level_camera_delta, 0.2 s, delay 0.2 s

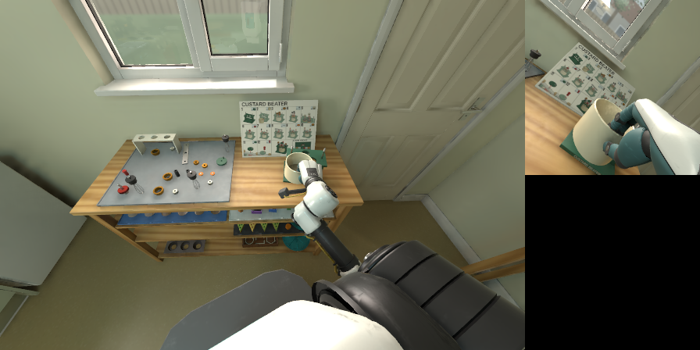R 150 515 462, 1 85 52, 1 -52 85, 1, tips 15 38 124, 23 53 125, 5 54 125, -10 43 56, -22 42 51. Base. Head -25 48. Camera 1542, 0 74 67, 100 0 0

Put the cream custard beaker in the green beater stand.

R538567504501510500499t505524490i498490496m500489494r500499500l501499501 B500500500
